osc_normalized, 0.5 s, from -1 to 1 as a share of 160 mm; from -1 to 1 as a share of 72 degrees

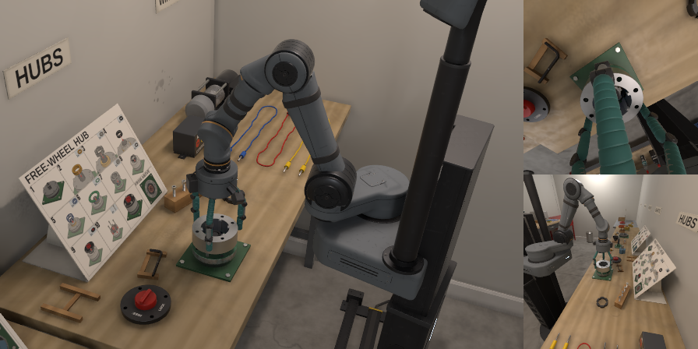R 404 202 83, 0 0 -100, 35 -94 0, 114. Base. Camera -206 1168 1013, 38 -75 -55, -87 -49 7

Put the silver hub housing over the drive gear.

[0.001, 0.001, -0.102, 0.000, 0.000, 0.000, -0.64, 0.000, 0.000, 0.000]
